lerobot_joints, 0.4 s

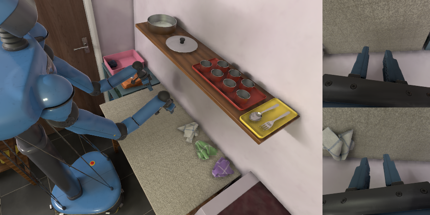R joints -6 28 86 6 -90 -13, 677 -131 182, 40 15 -90, -34 94 0, 29. L joints -6 28 86 6 -89 -13, 676 133 179, 40 -14 -91, 34 94 0, 31. Torso joints 725. Base. Camera 122 -769 1147, 40 53 -75, 84 -53 7
{"right_j1.pos": -5.8, "right_j2.pos": 28.5, "right_j3.pos": 85.7, "right_j4.pos": 6.0, "right_j5.pos": -89.6, "right_j6.pos": -12.8, "right_grip.pos": 31, "left_j1.pos": -5.7, "left_j2.pos": 28.2, "left_j3.pos": 85.7, "left_j4.pos": 6.0, "left_j5.pos": -89.4, "left_j6.pos": -13.1, "left_grip.pos": 33, "t1.pos": 725.0, "forward.pos": 0.0, "left.pos": 0.0, "turn_left.pos": 0.0}

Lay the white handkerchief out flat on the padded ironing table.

{"right_j1.pos": -6.0, "right_j2.pos": 28.5, "right_j3.pos": 85.7, "right_j4.pos": 5.9, "right_j5.pos": -89.7, "right_j6.pos": -12.7, "right_grip.pos": 31, "left_j1.pos": -5.6, "left_j2.pos": 28.1, "left_j3.pos": 85.8, "left_j4.pos": 6.1, "left_j5.pos": -89.5, "left_j6.pos": -13.2, "left_grip.pos": 33, "t1.pos": 725.0, "forward.pos": 7.3, "left.pos": -111.6, "turn_left.pos": 0.0}
